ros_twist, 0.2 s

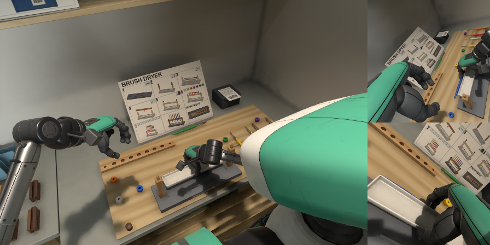R 461 14 65, 1 0 -100, 100 -1 1, 44, tips 15 17 124, 24 76 125, 7 76 125, -10 42 56, -22 41 51. L 442 244 328, -1 -23 -97, -70 70 -16, 34, tips 15 -22 124, 23 -72 125, 6 -71 125, -10 -40 66, -21 -39 60. Base. Camera -1 247 763, 68 -30 -66, -44 -89 -5

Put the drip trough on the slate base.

right_twist: {linear: {x: -0.108, y: 0.000, z: -0.015}, angular: {x: 0.00, y: 0.00, z: 0.00}}
right_gripper: {position: 0.030}
right_thumb: {thumb_x: 0.000, thumb_y: 0.000, thumb_z: 0.000}
right_index: {index_x: 0.000, index_y: 0.000, index_z: 0.000}
right_middle: {middle_x: 0.000, middle_y: 0.000, middle_z: 0.000}
right_ring: {ring_x: 0.000, ring_y: 0.000, ring_z: 0.000}
right_little: {little_x: 0.000, little_y: 0.000, little_z: 0.000}
left_twist: {linear: {x: 0.000, y: 0.000, z: 0.000}, angular: {x: 0.00, y: 0.00, z: 0.00}}
left_gripper: {position: 0.034}
left_thumb: {thumb_x: 0.000, thumb_y: 0.000, thumb_z: 0.000}
left_index: {index_x: 0.000, index_y: 0.000, index_z: 0.000}
left_middle: {middle_x: 0.000, middle_y: 0.000, middle_z: 0.000}
left_ring: {ring_x: 0.000, ring_y: 0.000, ring_z: 0.000}
left_little: {little_x: 0.000, little_y: 0.000, little_z: 0.000}
cmd_vel: {linear: {x: 0.000, y: 0.000}, angular: {z: 0.00}}
